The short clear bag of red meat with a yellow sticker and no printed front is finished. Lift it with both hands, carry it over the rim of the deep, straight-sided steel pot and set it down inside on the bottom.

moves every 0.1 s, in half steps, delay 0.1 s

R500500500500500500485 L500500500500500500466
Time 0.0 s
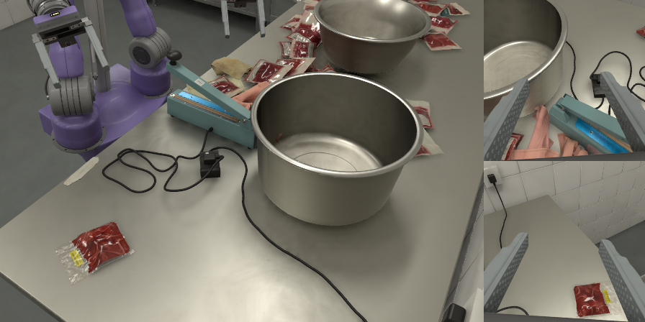C544 R427600412544540420410513457080e370604555 L504621493508555417401498490080e404592587

R506504483 L491504491
R515510456500498500500 L479510476500502500500
R521506427500496502500 L471512465502504500500
R527498408500494502500 L471514465
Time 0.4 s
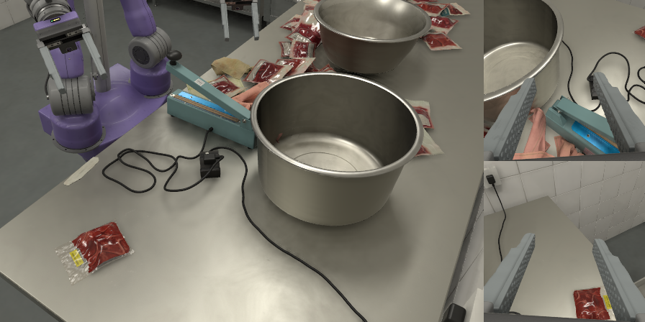C544 R430601400545540421411512455065e373600548 L499623488506555417400498491046e405593590

R528496400 L474514469500502500500
R525498398500496502500 L474514471500502500500
R522510402500494502500 L469514466502504500500
R516524407500494502500 L460520457502504500500
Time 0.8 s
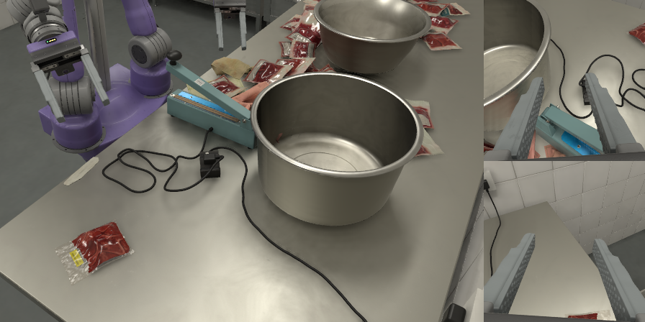C544 R436603379548541423413511452065e380593528 L493626481505556417400498493046e407593594

R506542433500492502500 L451526444502506500500
R493556465501488504500 L441532433502506500500
R484562488501486504500 L434536428502506500500
R480564499501486504500 L434540428502506500500
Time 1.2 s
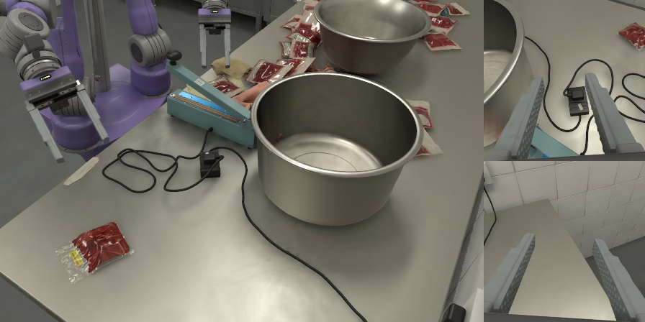C544 R435613371553542427417509445065e384592519 L481633468502557418400499497046e414593599

R476564505501484506500 L436542425502508500500
R475564509501484506500 L434542426502508500500
R474564515503482506500 L434542428502506500500
R471566522503480506500 L437544429502506500500
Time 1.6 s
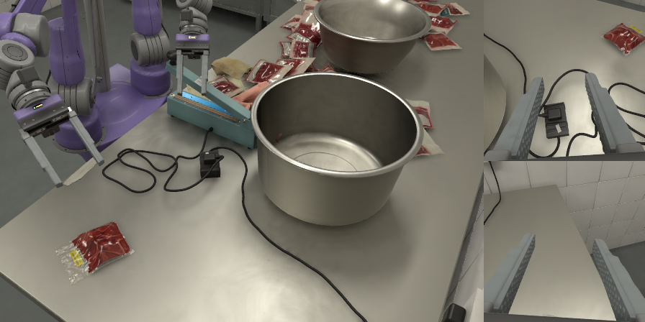C544 R429627373560545434424507435065e385592518 L467642452498558419400499502046e424592596

R469566524503480508500 L437546429504508499500
R469568526503478508500 L436546427504508499500
R467568528501476508500 L438548427502506500500
R465570529501476508500 L437550429502506500500
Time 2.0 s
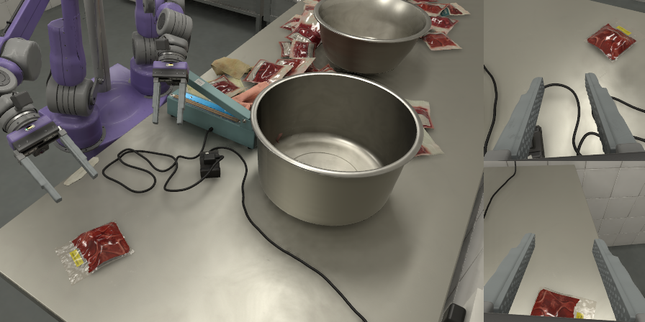C544 R421644380569549446437503422065e387592515 L452654434494560420400500507046e432591584

R465570527503474510500 L437550431504508499500
R467572524503472510500 L439552431504508499500
R467574522503470510500 L441554431502508500500
R465576523503468510500 L439556433502508500500
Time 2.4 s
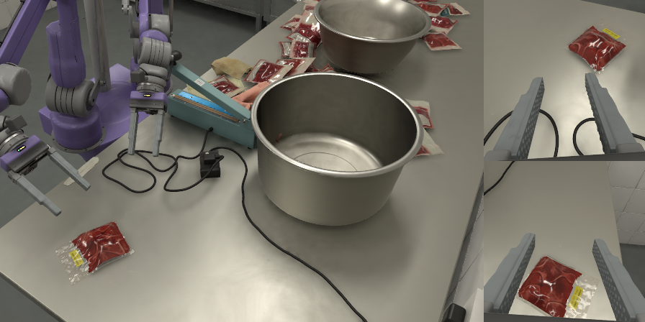C544 R415658385574554460452501412065e388591505 L440664420491562422401500512046e436593567

R466576520503468512500 L442554437504508499500
R472572518503466512500 L446552440504506499500
R477564513503468510500 L455548449502506500500
R481556508501472510500 L462540458502506500500
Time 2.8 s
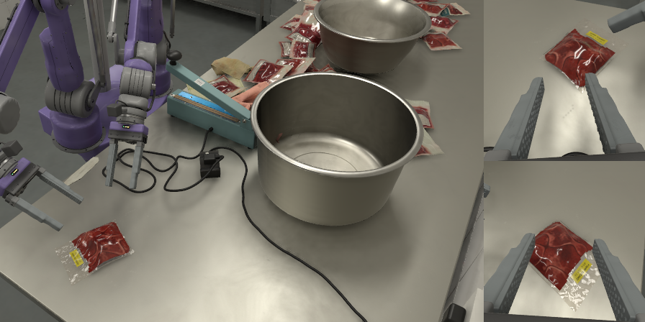C544 R409673388578560480475500403065e385593490 L428676408487563424401500517046e436597551

R488546503501476510500 L470532468502506500500
R492536501503480508500 L477526475
R496524499502488504500 L486518484
R498510498
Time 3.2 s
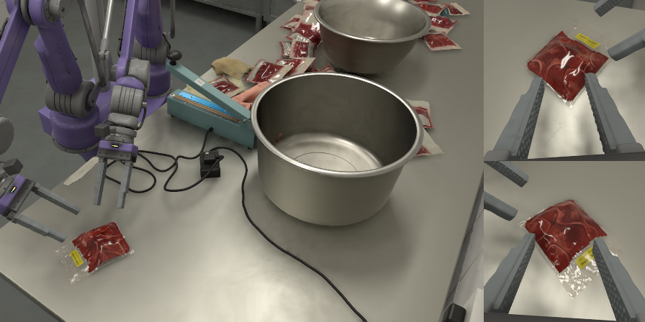C544 R406682389577564492490500401065e383595481 L423682401485564425402500520046e435601543

hold
hold
R500502500 L500502500
R502516498498498500500 L499516496
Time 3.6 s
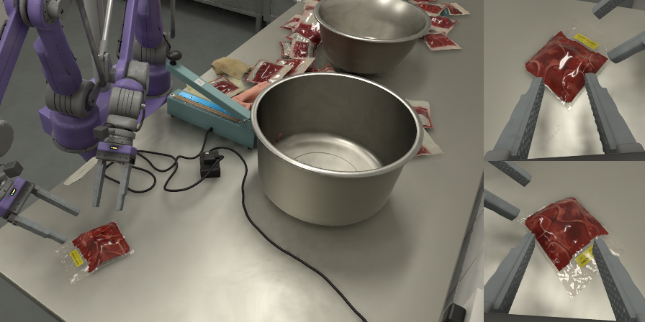C544 R406682389576564492490500401065e383595481 L423682402485564425402500520046e435601543

R504532498 L497530494502502502500
R506542497 L497540492
R506546497500500502500 L499544490
R506544497 L499540492
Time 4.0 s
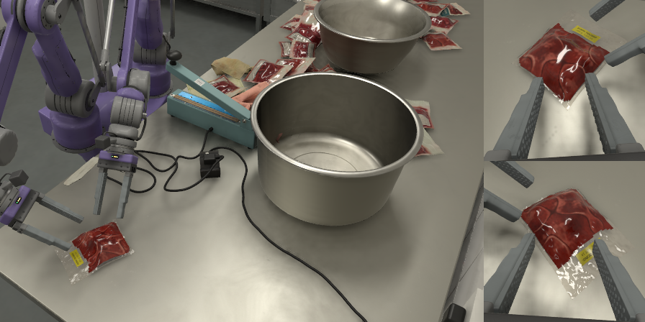C544 R407690388576564492491500400065e382597475 L422690400484565425402499521046e435604538

R504538499 L499536494
R504530499 L499528496
R504522499500500500465 L500520498500500500485
R506512499 L499512496
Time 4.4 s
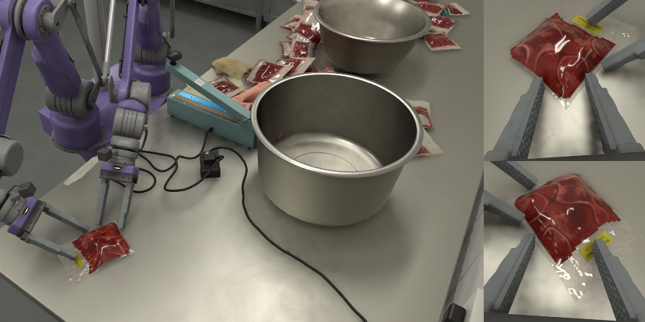C544 R408696388576564492490499400056e381599471 L422696399484564425402500521046e435606534

R508508499 L499506492
hold
L499504496502500500496
R500508502504498501494
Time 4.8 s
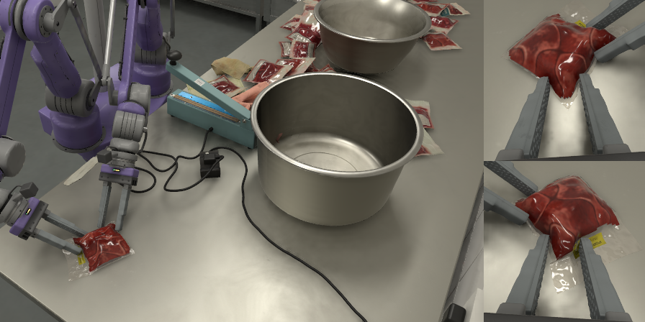C544 R409696388577564492491498400030e382599471 L422696398484564425402500520032e435606533

R500508500
R498510496502500504500
hold
R500502498500500500500 L500502498500500500496
L500502498500500500509
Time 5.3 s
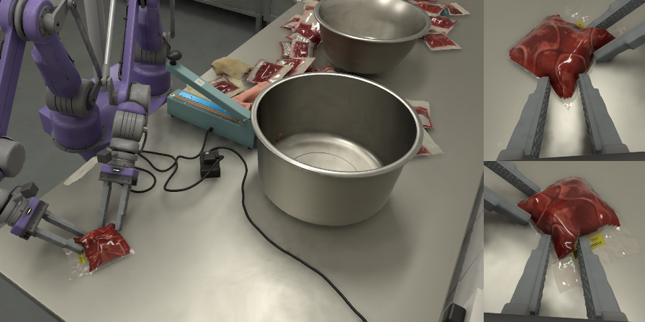C544 R410696388577563493492499400029e382599471 L422696398484564425402500520030e435606533

hold
hold
hold
hold
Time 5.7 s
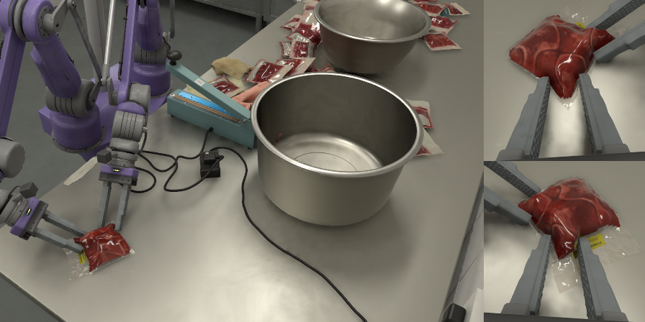C544 R410696388577563493492499400029e382599471 L422696398484564425402500521032e435606533

hold
R502502498500500502490 L500502498502500500490
R502502498500500502490 L499502496502500500490
R502502498500500500490 L500502498500500500490
R500502498500500500490 L500502498500500500490
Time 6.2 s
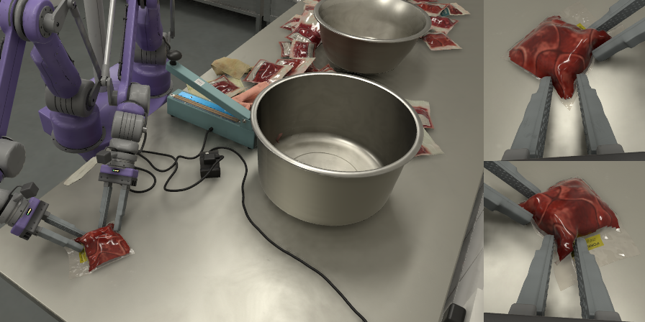C544 R410696388577563493492499400022e382599471 L422696398484564425402500520026e435606533

R500502498500502500490 L500502500502500500490
R498504498500502502491 L500502500502500500490
R498504498500500502492 L500504500502500500490
R499504496500500502493 L502504500502500500491
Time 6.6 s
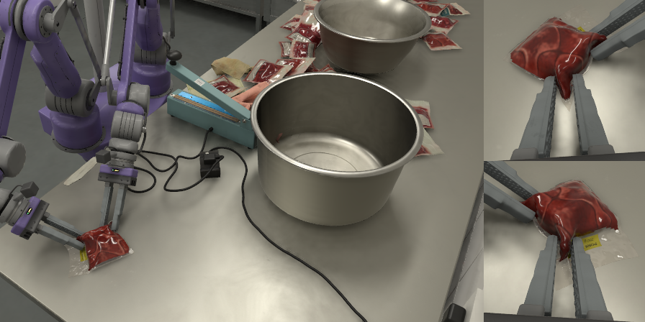C544 R410696389578563493492499400012e382599471 L421695398484564425402500520015e435607533

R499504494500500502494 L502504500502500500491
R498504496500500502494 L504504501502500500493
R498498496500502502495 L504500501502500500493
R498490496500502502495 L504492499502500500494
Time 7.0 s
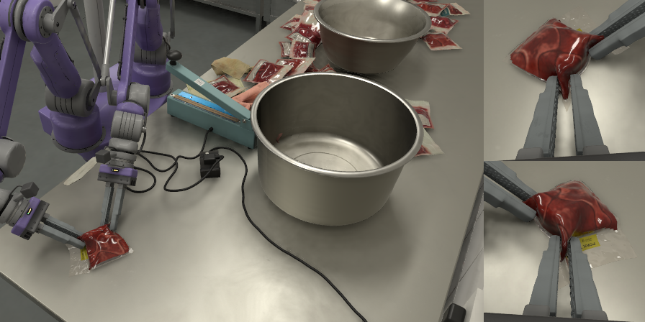C544 R410695388577563493492500400010e382599471 L421695397484564425402500521011e435606533

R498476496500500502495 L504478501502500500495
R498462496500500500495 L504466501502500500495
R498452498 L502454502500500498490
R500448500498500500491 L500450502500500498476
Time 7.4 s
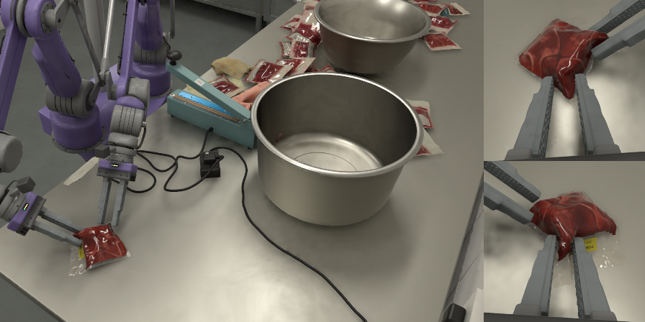C544 R410687388577563493492500400025e382597476 L422687398484564425402500521024e435604537

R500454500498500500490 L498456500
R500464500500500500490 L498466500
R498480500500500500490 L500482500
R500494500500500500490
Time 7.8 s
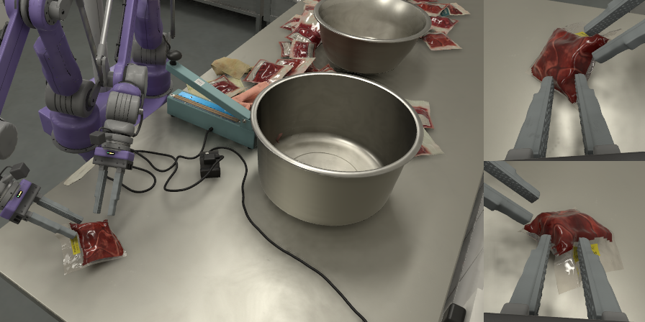C544 R410681388577564493492499400026e383595480 L422681398484564425402500521005e434602540

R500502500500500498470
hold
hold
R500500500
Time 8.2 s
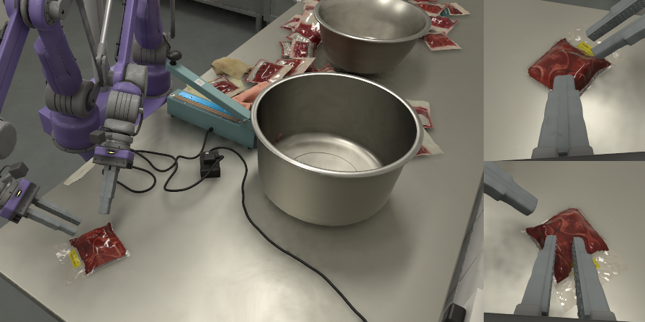C544 R410681388577563493492499400003e383595480 L422681398484564425402500521000e434602540

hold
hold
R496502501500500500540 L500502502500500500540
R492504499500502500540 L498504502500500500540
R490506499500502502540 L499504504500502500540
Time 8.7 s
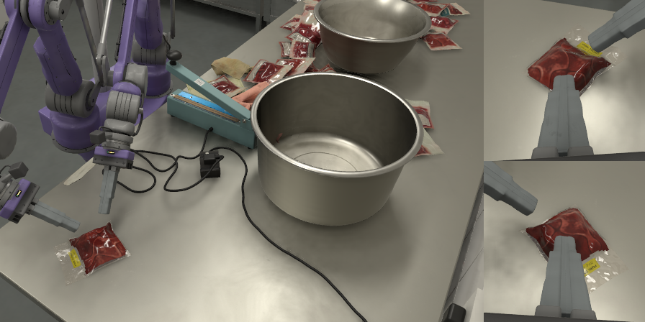C544 R409682388577563493491499400000e383596480 L422682398484564425402500521000e434602540

R490506499500502502540 L499504504500502500540
R492504499500502500540 L499506504500500500533
R492506499502502500536 L498506502500500500500
R492514499502502502500 L498512500500502500500
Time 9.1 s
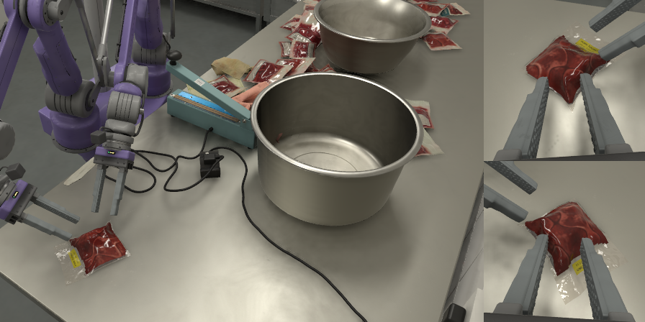C544 R407683388577563492490499400051e382596479 L421683399484564425402500521046e435602540

R494524497500502502500 L498522500
R496534497500502500500 L498534500
R496542499500502500500 L498540498
R500544498 L498540496
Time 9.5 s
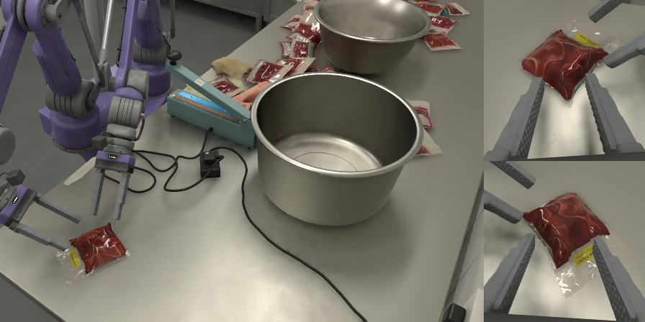C544 R406690387576564491488500401065e381597475 L421689399483564425402500522046e435604537

R504540499 L498538496
R504530499 L499530496
R504522499500500500465 L499522496500500500485
R506512499 L499512494
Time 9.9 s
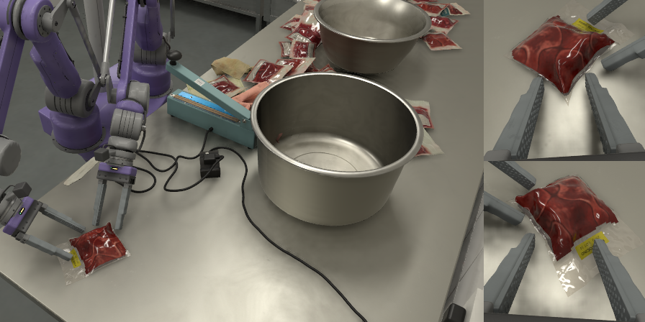C544 R407696387576564491488500401065e381599471 L421695398483564425402500522046e435607533

R508510501 L499504492
R508508503
R509508507504498501500 L500500498502502500497
R509508507504498501495
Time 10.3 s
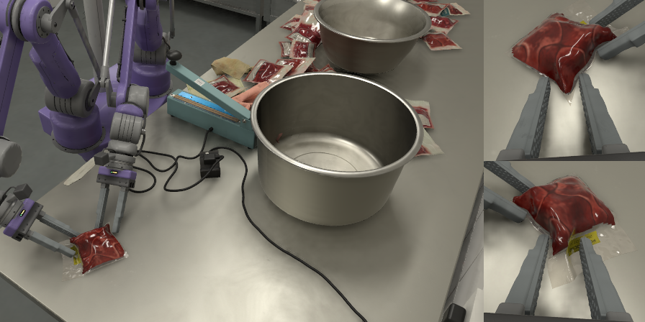C544 R406696386576564489487498401033e381599471 L420696397483564425403500522030e434607532

L500502498500500500500
R508508503504498501490 L500502498
hold
R506508503504498501507
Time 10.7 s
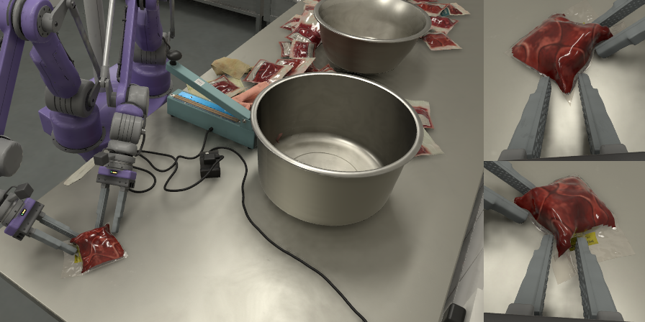C544 R407696387576564489487499401023e381599471 L420696397483564425403500523030e434607532

hold
hold
R499500496500500500500
R499500494
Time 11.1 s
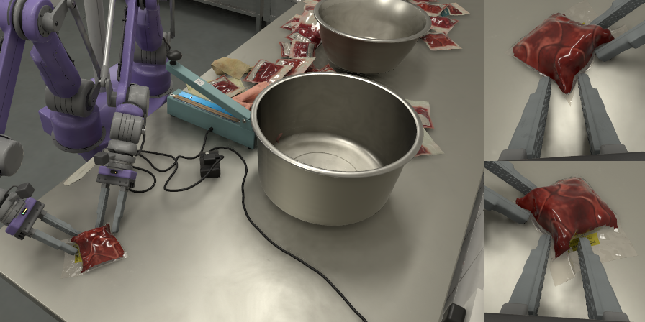C544 R407696387576564489487499401031e381599472 L420696397483564425403500522030e434607532

hold
hold
hold
R500502500500500500497
R500502500500502500496
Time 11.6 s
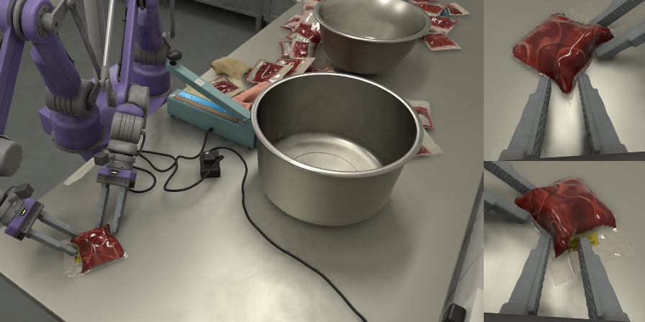C544 R407696387576564489487499401031e381599471 L420696397483564425403500523030e434607532

R500502498500502500490 L500500498500500500490
R502502498500500500490 L500500498500500500490
R502502500500500502490 L500502498500500500490
R502502500500500502490 L500502498500500500490
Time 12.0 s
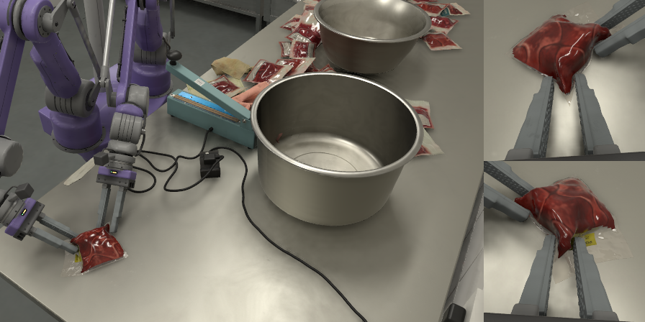C544 R407696387576564489487498401015e381599472 L420696397483564425403500523023e434607532

R500502500500500500492 L502502500500500500490
R498502498502500500493 L500502500502500500491
R498502498502500500495 L500502500502500500492
R500502498500500502495 L502502500500500500492
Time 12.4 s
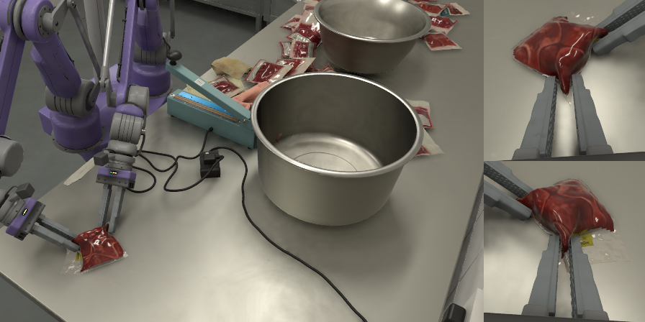C544 R407696387576564490487499401009e381599471 L420696396483564425403500523013e434607532

L502502500500500500494
L502502502502500500494
R498498498500502500500 L502500500502500500494
R498494498 L502494500502500500495
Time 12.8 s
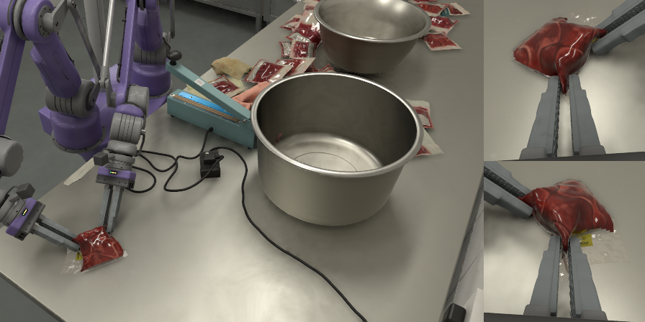C544 R408696387576564489487499401009e381599472 L420696396483564425403500523008e434607532

R498482498 L502482502
R498468498 L502468504
R498456498 L502456504
R498450498 L502450502
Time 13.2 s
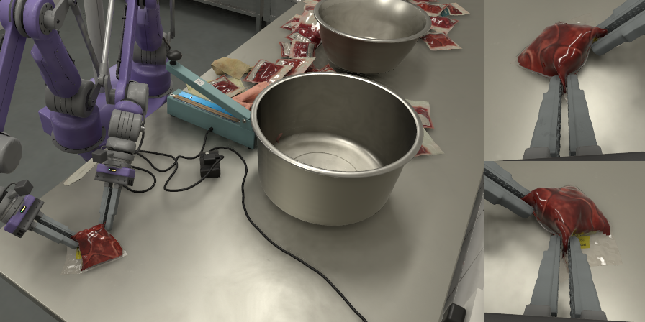C544 R408691387576564490487499401008e382597476 L420691396483565426403500523006e434605535

R496452499 L502452502
R496458499 L502458502
R498472498 L502470502
R498486498
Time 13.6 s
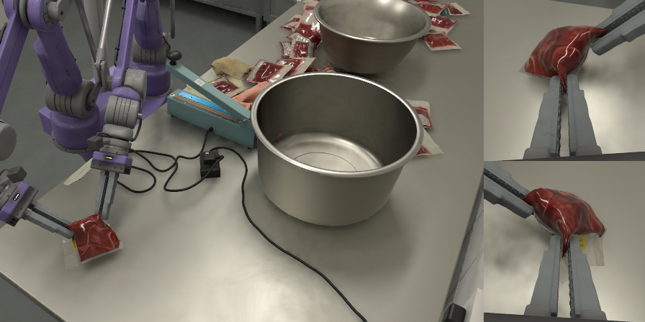C544 R408682387576564489487499401008e383595481 L420682396482565426403500523006e434603538

hold
hold
hold
hold
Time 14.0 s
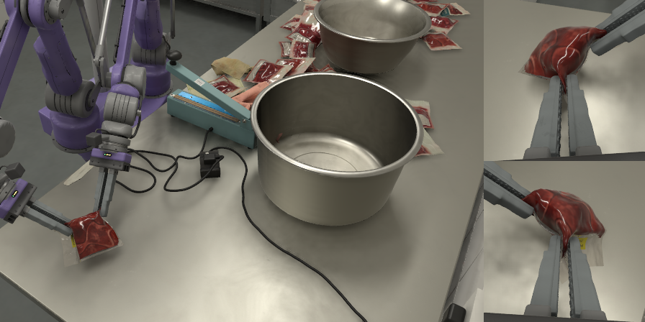C544 R408681387576564489487499401008e383595481 L420681396482565426403500523006e434603538

hold
hold
hold
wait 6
R513470504 L517470508
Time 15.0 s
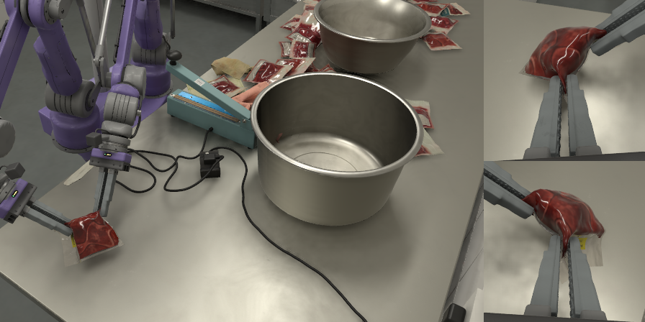C544 R408681387576564489487499401008e383595481 L420681396482565426403500523006e434603538

R528442511500498500500 L532440516500498498500
R540420517 L547422522498496500500
R549412520498498500500 L553414523498496500500
R555410519498498500500 L560410525500496498500
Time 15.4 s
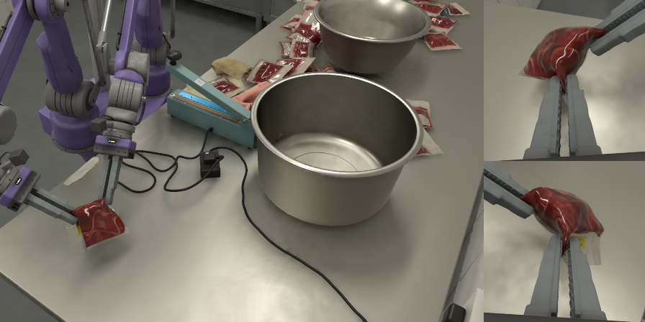C544 R416666390576564491489499401008e386593492 L428666400484564425402500521006e436599546

R557412521498498500500 L562412528500496498500
R562414524500496498500 L564414530500494500500
R564416526500496498500 L568416530
R568420526 L573422531500494500500
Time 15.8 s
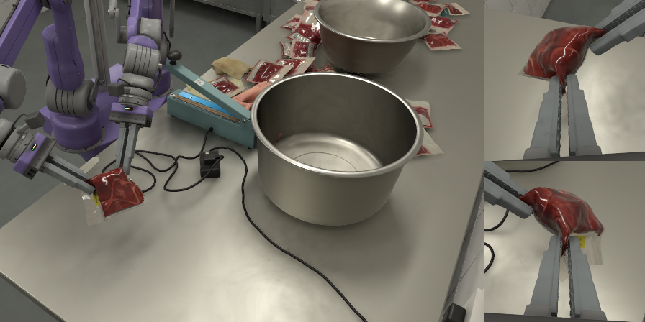C544 R428650394576564493491500400008e387591502 L439650405486565425402500519006e437596555

R572426527498496500500 L575426533
R574430529498494500500 L577428537498494498500
R576432529500496498500 L581434536500492498500
R580436530500496498500 L585438538500492500500
